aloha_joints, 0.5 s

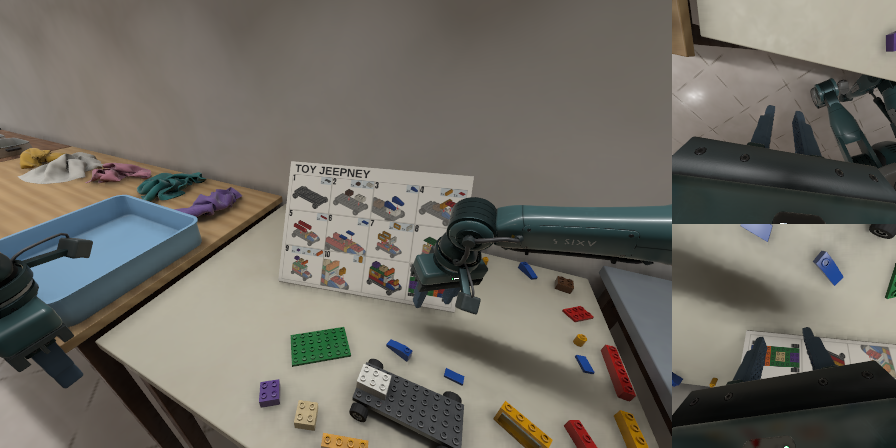R joints 102 52 -111 110 -98 70 -124, 476 -229 78, 22 1 -98, -6 100 -1, 50. L joints 113 80 -106 127 97 -93 14, 341 326 149, 0 0 -100, -53 -85 0, 26. Torso joints 289. Base. Camera 119 -7 488, 84 -7 -53, -8 -100 0
[1.976, 1.393, -1.849, 2.213, 1.701, -1.622, 0.253, 0.24, 1.774, 0.911, -1.931, 1.922, -1.712, 1.220, -2.166, 0.46, 0.289, 0.000, 0.000, 0.000]

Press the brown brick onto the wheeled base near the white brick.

[1.976, 1.393, -1.850, 2.212, 1.701, -1.621, 0.251, 0.24, 1.766, 1.043, -1.931, 1.857, -1.737, 1.204, -2.223, 0.46, 0.289, 0.000, 0.000, 0.000]
